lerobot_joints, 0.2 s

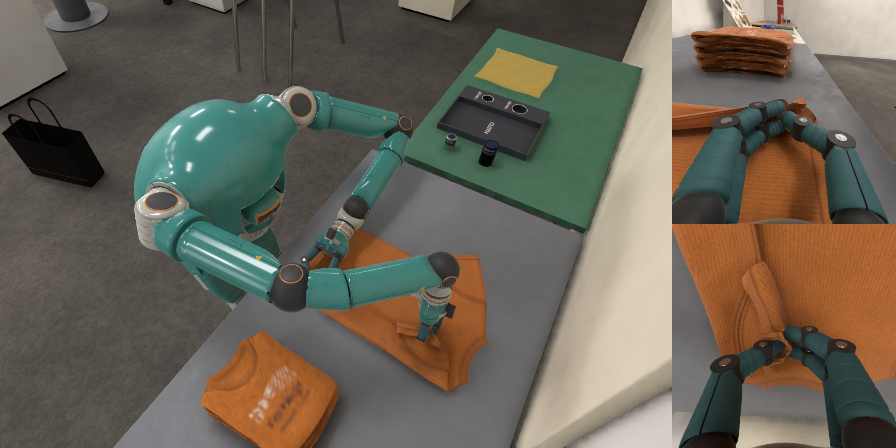R joints 115 27 -80 51 87 -86 -41, 650 -32 31, 9 -8 -99, 0 100 -8, 0, tips 0 -7 142, 12 6 144, -12 7 144. L joints 74 60 -77 129 -111 4 -101, 334 -70 36, 1 -97 -24, -100 -1 2, 0, tips 0 5 142, 12 -7 145, -12 -5 144. Torso joints 383. Base. Camera 710 -526 1000, -34 53 -78, 84 54 0
{"right_j1.pos": 114.9, "right_j2.pos": 26.9, "right_j3.pos": -79.7, "right_j4.pos": 50.7, "right_j5.pos": 86.7, "right_j6.pos": -85.9, "right_j7.pos": -41.4, "right_grip.pos": 0, "right_thumb_x.pos": 0.0, "right_thumb_y.pos": -6.7, "right_thumb_z.pos": 142.1, "right_index_x.pos": 11.5, "right_index_y.pos": 6.2, "right_index_z.pos": 143.7, "right_middle_x.pos": -11.5, "right_middle_y.pos": 7.1, "right_middle_z.pos": 144.1, "left_j1.pos": 74.0, "left_j2.pos": 60.1, "left_j3.pos": -77.4, "left_j4.pos": 129.3, "left_j5.pos": -111.0, "left_j6.pos": 3.7, "left_j7.pos": -101.4, "left_grip.pos": 0, "left_thumb_x.pos": 0.0, "left_thumb_y.pos": 4.7, "left_thumb_z.pos": 141.7, "left_index_x.pos": 11.5, "left_index_y.pos": -7.5, "left_index_z.pos": 144.8, "left_middle_x.pos": -11.5, "left_middle_y.pos": -4.6, "left_middle_z.pos": 144.4, "t1.pos": 383.2, "forward.pos": 0.0, "left.pos": 0.0, "turn_left.pos": 0.0}

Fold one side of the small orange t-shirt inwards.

{"right_j1.pos": 115.1, "right_j2.pos": 25.5, "right_j3.pos": -79.7, "right_j4.pos": 48.6, "right_j5.pos": 86.6, "right_j6.pos": -85.8, "right_j7.pos": -42.3, "right_grip.pos": 0, "right_thumb_x.pos": 0.0, "right_thumb_y.pos": 12.1, "right_thumb_z.pos": 131.1, "right_index_x.pos": 11.5, "right_index_y.pos": -7.8, "right_index_z.pos": 136.7, "right_middle_x.pos": -11.5, "right_middle_y.pos": -7.3, "right_middle_z.pos": 137.3, "left_j1.pos": 75.9, "left_j2.pos": 61.3, "left_j3.pos": -80.3, "left_j4.pos": 129.4, "left_j5.pos": -110.3, "left_j6.pos": 0.9, "left_j7.pos": -102.1, "left_grip.pos": 0, "left_thumb_x.pos": 0.0, "left_thumb_y.pos": -12.4, "left_thumb_z.pos": 131.8, "left_index_x.pos": 11.5, "left_index_y.pos": 9.6, "left_index_z.pos": 136.5, "left_middle_x.pos": -11.5, "left_middle_y.pos": 8.7, "left_middle_z.pos": 137.0, "t1.pos": 383.2, "forward.pos": 0.0, "left.pos": 0.0, "turn_left.pos": 0.0}
